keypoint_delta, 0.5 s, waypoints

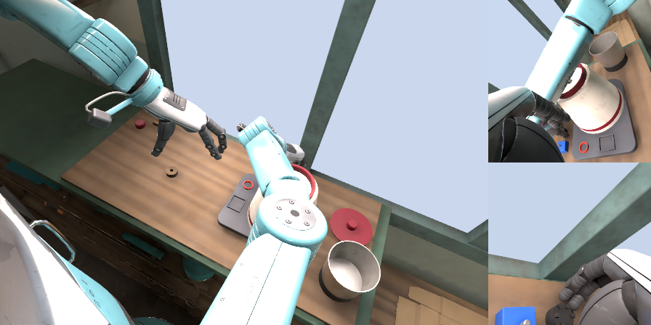R 156 628 498, 3 100 1, 92 -3 39, 37, tips 15 21 124, 24 73 125, 7 73 125. L -81 421 375, 0 100 0, -100 0 -5, 96, tips 15 15 122, 21 -104 125, 4 -109 124. Base. Camera 657, 5 76 64, 100 -7 0

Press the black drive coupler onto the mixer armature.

R500500500512499505489500495t500506500i500493500m500493500 L500500500t500500500i500497499m500501500 B500500500
